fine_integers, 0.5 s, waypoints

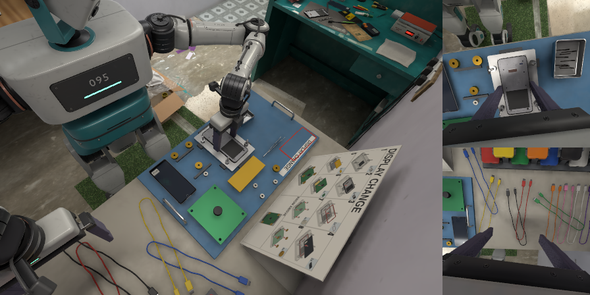R 460 -241 1059, 0 0 -100, 0 -100 0, 128. L 365 264 904, 0 0 -100, -11 99 0, 77. Base. Camera 661 -81 1598, -35 39 -85, 65 76 8
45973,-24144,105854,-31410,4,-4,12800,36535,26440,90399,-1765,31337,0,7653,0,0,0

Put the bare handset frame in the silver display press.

45971,-24145,105853,-31407,4,-7,12800,36546,26420,89708,-1765,31335,2,9155,15,-1,-5
